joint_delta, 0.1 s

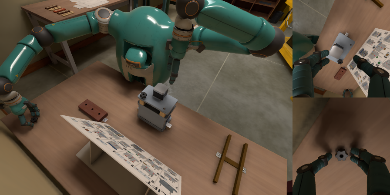R joints 78 60 -74 59 -87 78 -16, 574 -395 22, 0 1 -100, -86 -51 0, 46, tips 0 -32 145, 12 31 146, -12 31 147. L joints 107 81 -56 122 -56 106 85, 319 220 332, 0 -1 -100, 98 22 0, 60, tips 0 39 145, 12 -38 146, -12 -38 146. Torso joints 476. Base. Camera 763 254 682, -63 -18 -75, -34 94 6

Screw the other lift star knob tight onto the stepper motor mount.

R500499500499500499500499t500502500i500499500m500498500 L500500500500500500500499t500500500i500500500m500500500 B500500500
